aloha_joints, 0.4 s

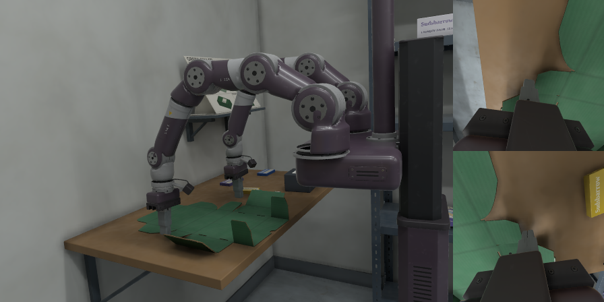R joints -2 48 28 80 -8 26 15, 481 -190 40, -2 -6 -100, -11 -99 6, 0. L joints 1 56 20 73 -7 31 -1, 530 209 40, 1 6 -100, -10 -99 -6, 0. Torso joints 761. Base. Camera -152 1031 433, 48 -87 -16, -88 -47 -8
[0.014, 0.982, 0.341, 1.271, -0.120, 0.535, -0.016, 0.00, -0.027, 0.831, 0.488, 1.398, -0.136, 0.445, 0.265, 0.00, 0.761, 0.000, 0.000, 0.000]

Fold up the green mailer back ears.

[0.026, 1.034, 0.343, 1.243, 0.006, 0.512, -0.136, 0.00, -0.020, 0.893, 0.487, 1.361, -0.002, 0.408, 0.137, 0.05, 0.761, 0.000, 0.000, 0.000]
